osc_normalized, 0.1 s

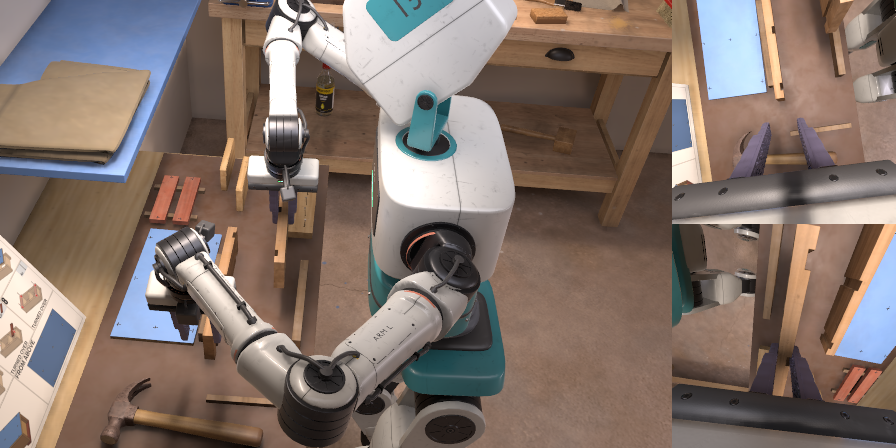R 312 -115 998, 1 -26 -96, 100 3 0, 20. L 425 201 1001, 0 -26 -97, -100 2 0, 44. Base. Camera 235 1003 1974, -2 -75 -66, -100 -3 6

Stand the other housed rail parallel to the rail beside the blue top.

[-0.035, 0.139, 0.001, 0.001, 0.001, -0.012, 0.99, 0.000, 0.000, 0.000, 0.000, 0.000, 0.000, 0.32, 0.000, 0.000, 0.000]
